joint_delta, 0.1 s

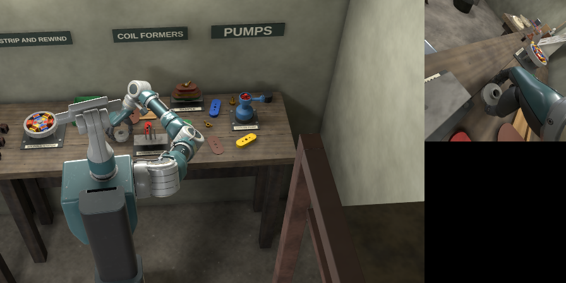R joints 58 21 -51 66 88 -88 -71, 579 -24 17, -1 0 -100, -27 96 0, 55, tips 15 10 125, 23 80 126, 6 80 126, -10 40 66, -22 39 60. Torso joints 653. Base. Camera -942 -153 1545, 68 -11 -73, -16 -99 1

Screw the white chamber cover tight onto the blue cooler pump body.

R500500500500500500500485t501511499i500497499m500495498r500500500l500500500 B500500500
